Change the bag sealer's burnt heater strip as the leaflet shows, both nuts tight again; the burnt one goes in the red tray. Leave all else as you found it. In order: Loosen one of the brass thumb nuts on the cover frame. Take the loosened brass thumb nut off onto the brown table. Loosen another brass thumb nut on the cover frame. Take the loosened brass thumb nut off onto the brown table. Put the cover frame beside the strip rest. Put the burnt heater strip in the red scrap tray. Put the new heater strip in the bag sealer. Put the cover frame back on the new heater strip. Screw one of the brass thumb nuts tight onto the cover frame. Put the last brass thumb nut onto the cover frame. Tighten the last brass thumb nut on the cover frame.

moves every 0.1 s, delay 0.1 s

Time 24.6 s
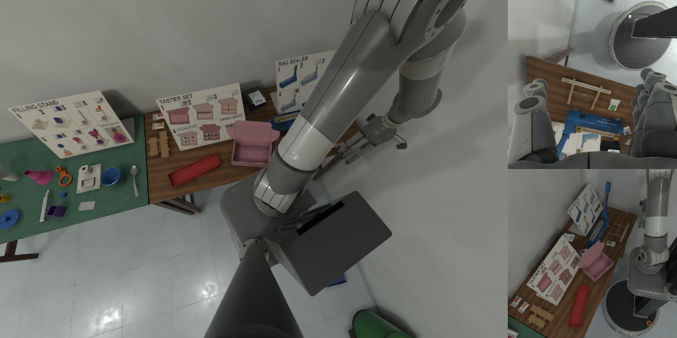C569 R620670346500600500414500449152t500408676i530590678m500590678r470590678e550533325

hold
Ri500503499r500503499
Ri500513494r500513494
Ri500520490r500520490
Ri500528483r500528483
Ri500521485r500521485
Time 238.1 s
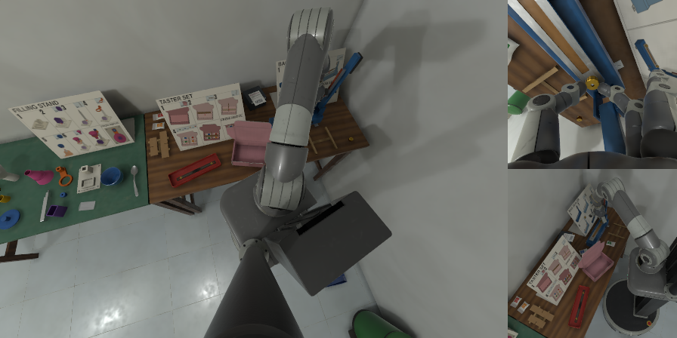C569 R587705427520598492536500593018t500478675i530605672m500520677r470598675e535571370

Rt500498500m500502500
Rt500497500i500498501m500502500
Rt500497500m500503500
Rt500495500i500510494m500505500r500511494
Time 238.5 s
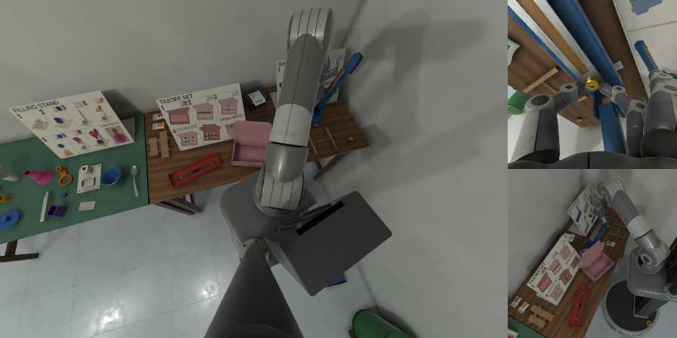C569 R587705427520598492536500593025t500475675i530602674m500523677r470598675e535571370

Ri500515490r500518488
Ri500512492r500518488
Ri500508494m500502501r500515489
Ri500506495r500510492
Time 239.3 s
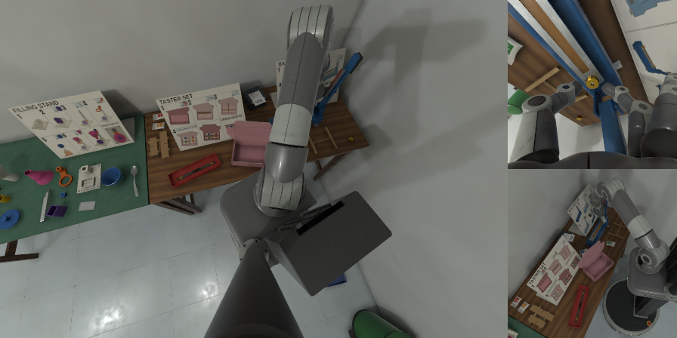C569 R586700427520598493535500594036t500469676i530622660m500529678r470622659e534568368

R499465497500493502500t500499500r500504496
R497457493501493502500i500503497
R493464486501492503500i500503497
R489477478500491503500
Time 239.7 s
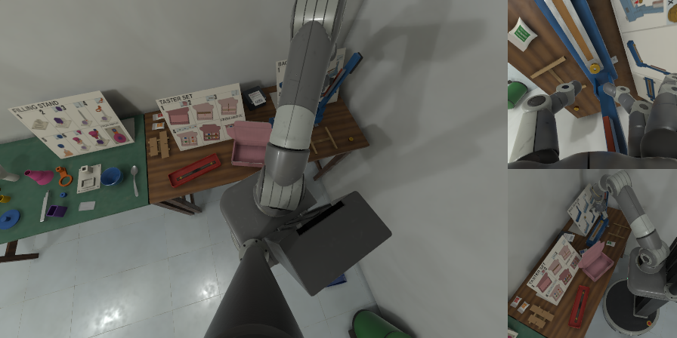C569 R584684424517598497523499597038t500469676i530621660m500530678r470622660e535555359

R489484466499490503500
R490483454499490503500i500503497
R493481448500490504500
R497481448500490504500i500503497
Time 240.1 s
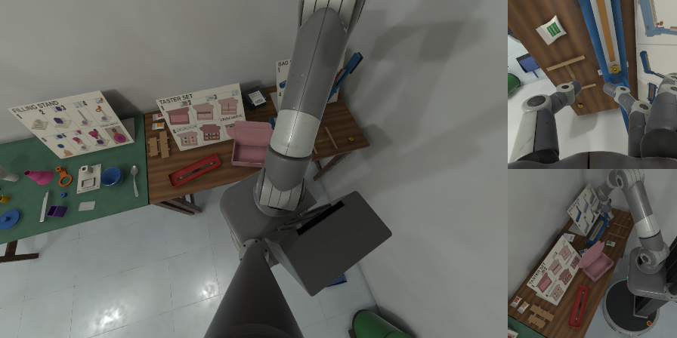C569 R580676406513599500507499600038t500469676i530620662m500530678r470622659e535540344

R502485454499490504500i500503497
R507489460498490504500
R513494467498490505500i500503497
R519499473499490505500i500503497
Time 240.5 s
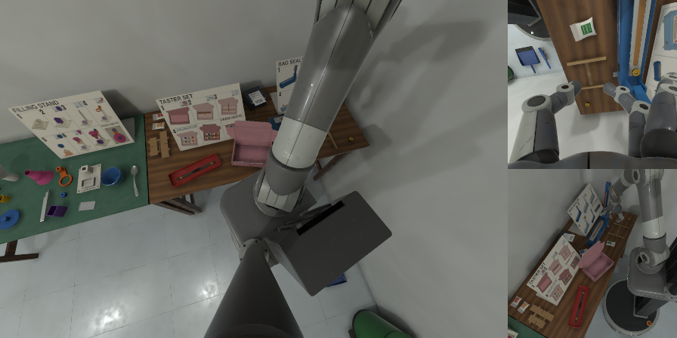C569 R583671387508600501491500600038t500469676i530618663m500530678r470622659e539532330

R526504480499491504500i500503497
R532508486499492503500
R537513494499493503500i500505496
R541517500499494503500i500506495
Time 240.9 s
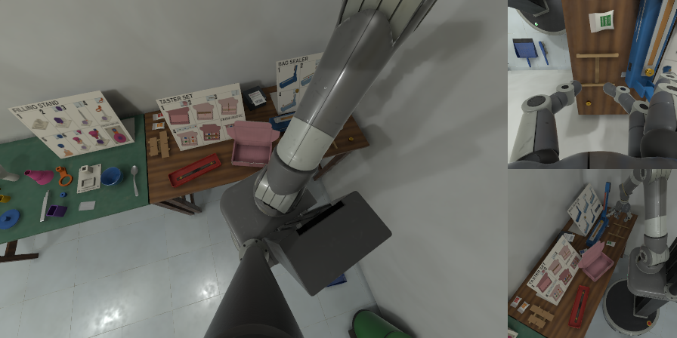C569 R596675381502600500477500597038t500469676i530616665m500530678r470622659e549535329

R547521505500496502500
R552524509500498501500i500505496
R554526511i500505496
R554527512i500505496
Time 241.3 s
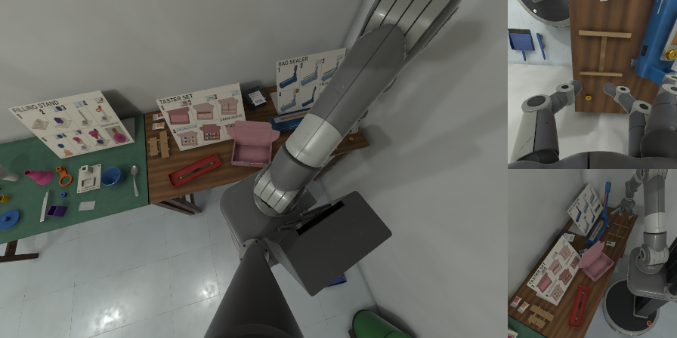C569 R618685384499600499473501596038t500469676i530621660m500530678r470622659e565548337

R553528512501500499500i500503497
R552528511
R545531510
R537535508
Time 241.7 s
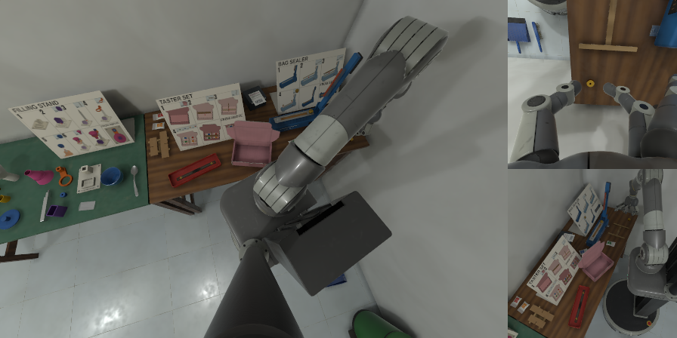C569 R641698389499600499473500596038t500469676i530624657m500530678r470622659e580567342

R525538506
R515538504
R507531502
R502522501
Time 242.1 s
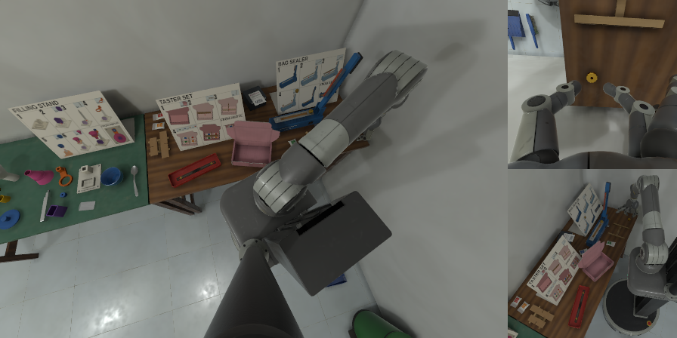C569 R649714391499600499473500596038t500469676i530624657m500530678r470622659e588583345

R499512500
hold
hold
hold
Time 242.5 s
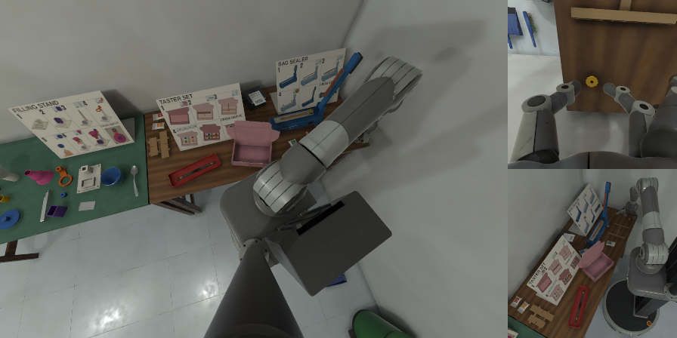C569 R649718391500600500473500596038t500469676i530624657m500530678r470622659e588585346

hold
R501508500
R502517500
R501518499
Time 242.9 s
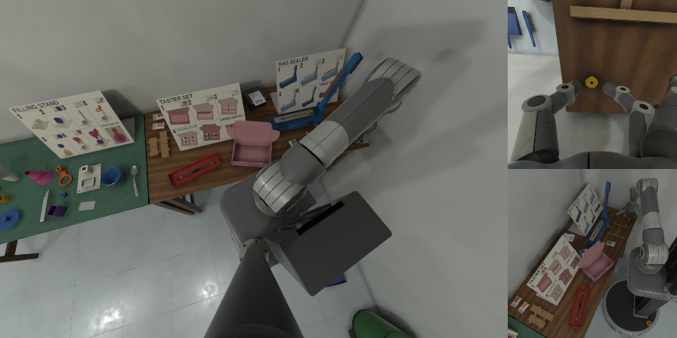C569 R649721391500600500473500596038t500469676i530624657m500530678r470622659e589588346

R501512500
hold
R499501500
Rt500505500m500495500r500503497
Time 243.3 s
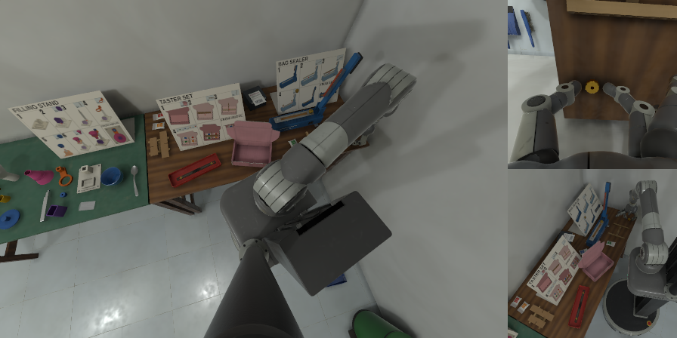C569 R649724391500600500473500596038t500468676i530624657m500529678r470622659e590590346

hold
Rt500505500m500495500
Rt500505500m500495500
Rt500505500m500495500
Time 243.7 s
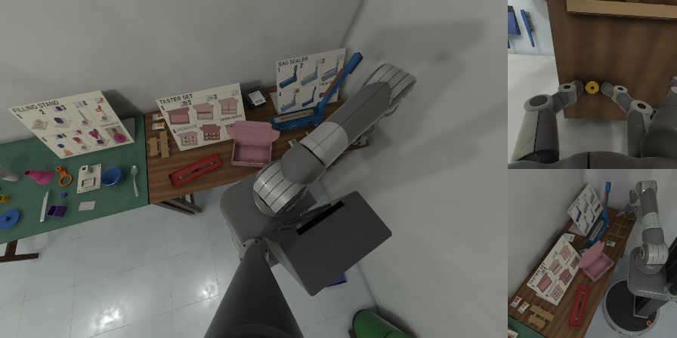C569 R649724391500600500473500596028t500473676i530624657m500524678r470621660e590590347

Rt500503499m500496499r500503497
Rt500508497i500494505m500489496r500500499
Rt500512496i500493506m500483494r500496503
R500498500i500492506m500484494r500494505
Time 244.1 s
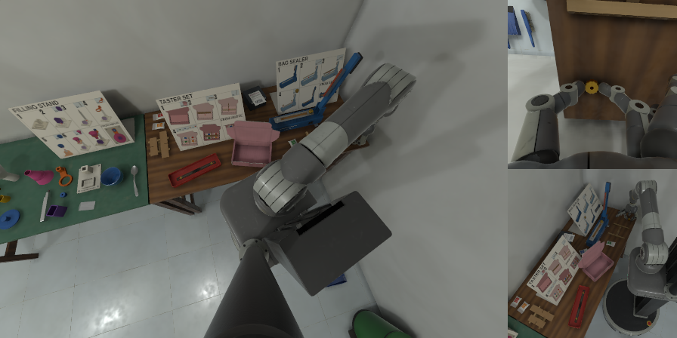C569 R649724391500600500473500596020t500476675i530620661m500520677r470617664e590590347

R500493500i500492506r500494504
R500489500i500492506r500496503
R500488500i500492505r500496502
R500491500i500492505r500495503
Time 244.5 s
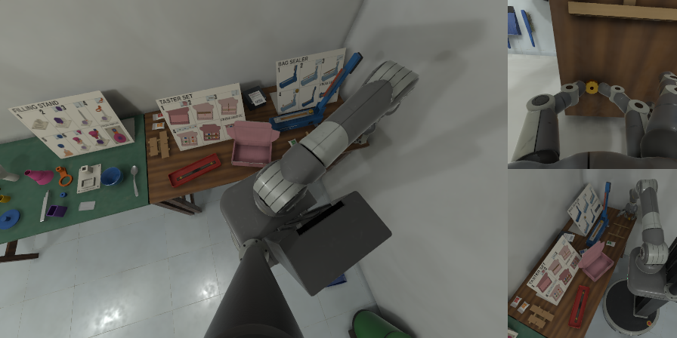C569 R649721391500600500473500596020t500477675i530611668m500520677r470610669e589587346

Ri500492505
Ri500492505r500494504
Ri500492505r500494503
hold
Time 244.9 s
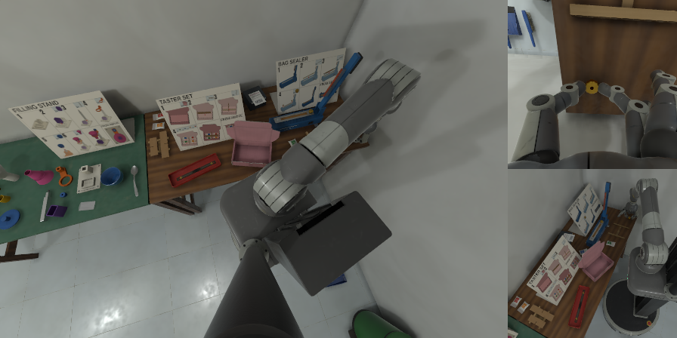C569 R649720391500600500473500596020t500477675i530602673m500520677r470605672e589587346

R499493500500497500500
R498483500500493500500r500496502
R494474499500489500500
R488468498500486500500r500495502
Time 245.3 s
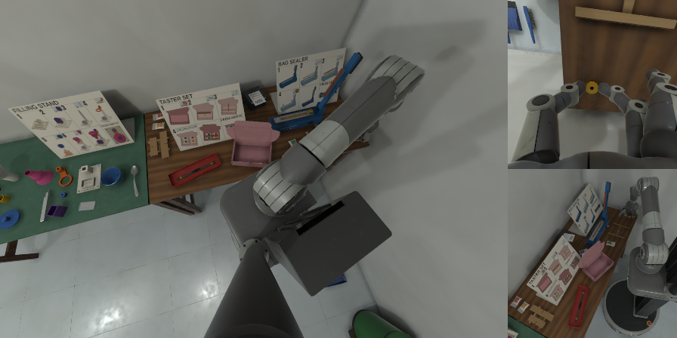C569 R648713391500600500463500593020t500477675i530598675m500520677r470599675e587581344

R480468498500485500500
R472472498499483500500
R462479498499482501500
R454485498499481501500
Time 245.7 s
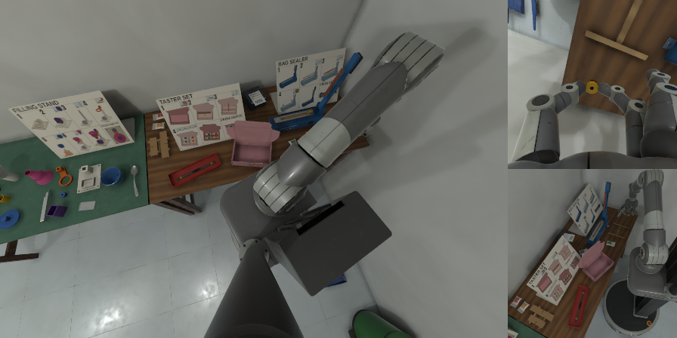C569 R638702390501600500443500582020t500477675i530598675m500520677r470595676e583569341

R448489498500480500500
R444491498500479500500
R442491499499478501500
R442490501499478501500
